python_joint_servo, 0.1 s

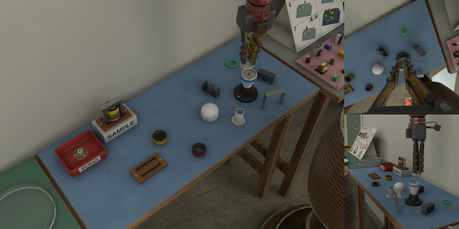R joints -4 22 6 125 -4 24 -145, 496 27 158, 5 -2 -100, -46 -89 0, 12. Torso joints 269. Camera 2 758 927, 49 -41 -77, -68 -74 -3
arm.servo_j([-0.072, 0.379, 0.108, 2.181, -0.066, 0.426, -2.535])
arm.gripper.move(0.012)
torso.move(0.269)

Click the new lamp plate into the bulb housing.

arm.servo_j([-0.051, 0.387, 0.117, 2.187, -0.022, 0.429, -2.675])
arm.gripper.move(0.000)
